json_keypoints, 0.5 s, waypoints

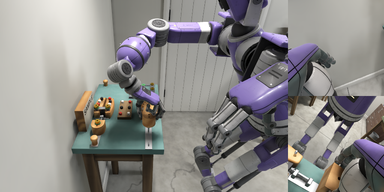R 423 72 92, 1 2 -100, -100 1 -1, 48, tips 15 15 124, 24 78 125, 6 78 125, -10 43 56. L 269 441 332, 0 0 -100, -98 -18 0, 96, tips 15 12 123, 21 -106 124, 4 -106 125, -13 -107 122. Base. Camera 438 709 573, 1 -85 -52, -100 -1 0
{"right": {"points": [422.3, 69.9, 212.4, 457.2, 71.8, 92.7, 388.8, 72.4, 92.3], "thumb": [15.2, 14.9, 124.3], "index": [23.5, 78.3, 125.1], "middle": [6.2, 78.1, 124.8], "ring": [-10.1, 43.4, 55.9]}, "left": {"points": [269.8, 441.0, 451.9, 212.1, 430.8, 332.2, 326.3, 451.2, 331.7], "thumb": [15.1, 12.0, 123.1], "index": [21.1, -105.7, 124.2], "middle": [4.0, -106.2, 125.3], "ring": [-12.5, -106.9, 121.5]}, "base": [0.0, 0.0, 0.000]}

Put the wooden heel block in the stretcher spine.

{"right": {"points": [422.1, 70.2, 199.7, 449.7, 72.0, 79.9, 396.1, 72.5, 79.6], "thumb": [16.4, 38.9, 119.3], "index": [22.5, 66.1, 123.2], "middle": [5.6, 66.0, 121.9], "ring": [-10.1, 43.5, 55.9]}, "left": {"points": [269.9, 440.8, 452.0, 212.2, 430.6, 332.3, 326.4, 451.0, 331.7]}, "base": [-0.2, -0.2, 0.000]}
